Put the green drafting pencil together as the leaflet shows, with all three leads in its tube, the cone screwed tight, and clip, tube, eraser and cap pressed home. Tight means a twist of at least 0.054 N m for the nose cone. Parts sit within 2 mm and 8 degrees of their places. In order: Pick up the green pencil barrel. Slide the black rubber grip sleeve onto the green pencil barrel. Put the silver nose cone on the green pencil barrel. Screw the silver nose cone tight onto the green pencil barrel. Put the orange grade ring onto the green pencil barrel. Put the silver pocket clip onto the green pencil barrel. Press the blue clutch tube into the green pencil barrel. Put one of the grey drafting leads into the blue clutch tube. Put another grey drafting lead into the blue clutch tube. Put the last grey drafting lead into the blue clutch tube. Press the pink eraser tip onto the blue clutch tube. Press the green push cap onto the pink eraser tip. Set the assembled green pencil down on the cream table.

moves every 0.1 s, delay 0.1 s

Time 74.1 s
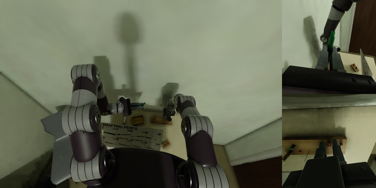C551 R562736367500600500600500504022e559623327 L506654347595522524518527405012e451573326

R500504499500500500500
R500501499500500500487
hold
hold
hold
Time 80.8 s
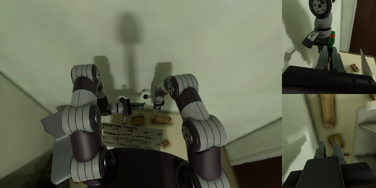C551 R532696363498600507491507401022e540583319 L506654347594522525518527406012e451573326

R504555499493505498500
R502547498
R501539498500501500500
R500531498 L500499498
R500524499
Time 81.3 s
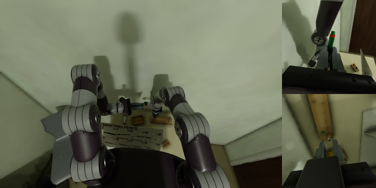C551 R533720364500600499486500401022e539605325 L506654347595522524518527405012e451573326

R500513499
R500504498500500500500
hold
R500499499
R500500499
R499503500501500501500
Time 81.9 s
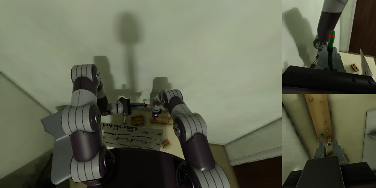C551 R533723364500600500486500401022e539609326 L506654347595522524518527405012e451573326

R498507500501500502500
R499508500
R500507500
R500504499
R500501499501500500486
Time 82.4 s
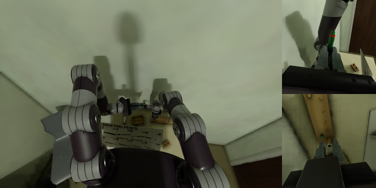C551 R532727364499600500486500401022e539612326 L506654347595522524518527405012e451573326

hold
hold
hold
R500497499
R501488499
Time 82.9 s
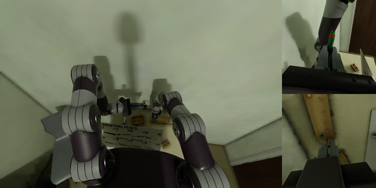C551 R532727364499600501486501401010e539612326 L506654347595522524518527405012e451573326

R501478499
R501471499
R500466499
R501457499
R501449499
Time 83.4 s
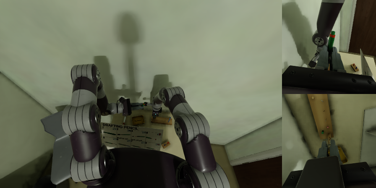C551 R532714364499600501486501401010e540597324 L506654347595522524518527405012e451573326

R501440499
R500434499500498500500
R499432499501490500500
R499433498503479500500
R498440498506466499500
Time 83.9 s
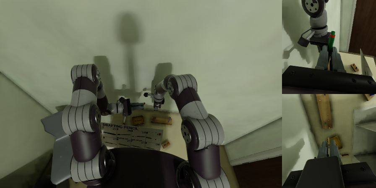C551 R532681364498600504496504400010e542570313 L506654347595522524518527405012e451573326

R496448497508456498500
R496453496509452497500
R496454496510451496500
R496454497511451494500
R496454496511452492500
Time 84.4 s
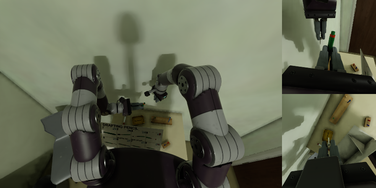C551 R530654362495598519570517431010e544552297 L506654347595522524518527405012e451573326

R494458494510452490500
R492464492510452490500
R490471489508452490500
R488476487507452490500
R486482484506452490500
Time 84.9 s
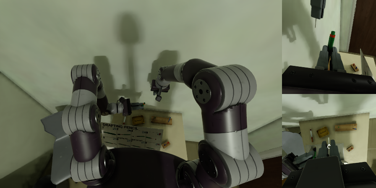C551 R525635358489595530599506515010e546543283 L506654347595522524518527405012e451573327

R485486482506453490500
R484489480506453491500
R483492479505452491500
R482494478506452492500
R482495479507453493500
